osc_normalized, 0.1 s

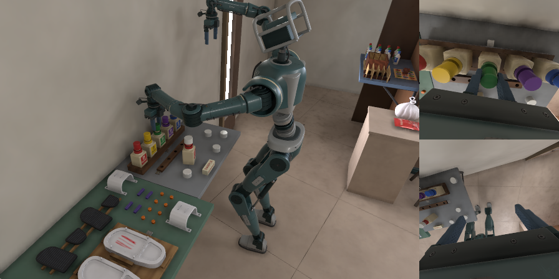R 505 -237 463, 0 0 -100, 0 -100 0, 110. L 566 313 147, 1 0 -100, -9 -100 0, 33. Base. Camera -225 1368 985, 34 -74 -58, -91 -42 1

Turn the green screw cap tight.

[0.000, 0.000, 0.000, 0.000, 0.000, 0.000, -1.00, 0.000, 0.000, 0.003, 0.001, 0.000, 0.035, 0.22, 0.000, 0.000, 0.000]
